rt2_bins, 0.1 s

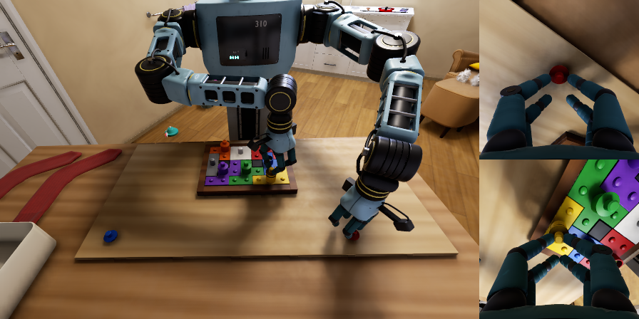R 430 68 85, -3 3 -100, -85 -53 0, 10, tips 19 -13 131, 19 13 131, -19 8 129, -19 -7 129. L 596 223 40, -3 -2 -100, 53 -85 0, 23, tips 18 20 131, 19 -20 131, -19 -19 131, -19 20 131. Base. Camera 881 -23 522, -74 -3 -67, 0 100 -4

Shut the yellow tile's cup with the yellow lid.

0 128 128 126 128 128 128 255 128 128 128 128 128 128 128 128 128 128 128 128 128 128 128 128 128 128 203 128 128 128 128 128 128 128 128 128 128 128 128 128 128 128
